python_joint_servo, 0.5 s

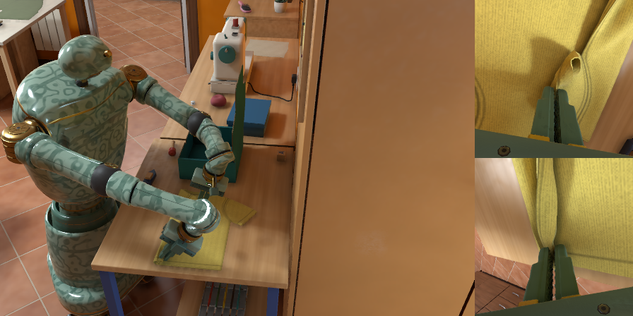R joints 105 0 -120 19 -126 149 -158, 607 -207 24, -54 -22 -81, 74 33 -58, 5. L joints 87 6 -59 64 130 -140 41, 575 27 34, -29 -13 -95, -87 -38 32, 3. Torso joints 160. Base. Camera 1265 -901 1026, -42 70 -58, 86 51 0
right.servo_j([1.825, 0.007, -2.092, 0.338, -2.207, 2.594, -2.756])
right.gripper.move(0.005)
left.servo_j([1.513, 0.103, -1.031, 1.111, 2.276, -2.441, 0.710])
left.gripper.move(0.003)
torso.move(0.160)
base.move(0.000, 0.000, 0.000)

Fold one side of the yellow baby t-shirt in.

right.servo_j([1.837, 0.040, -2.081, 0.413, -2.207, 2.591, -2.715])
right.gripper.move(0.007)
left.servo_j([1.506, 0.108, -1.038, 1.133, 2.288, -2.433, 0.723])
left.gripper.move(0.000)
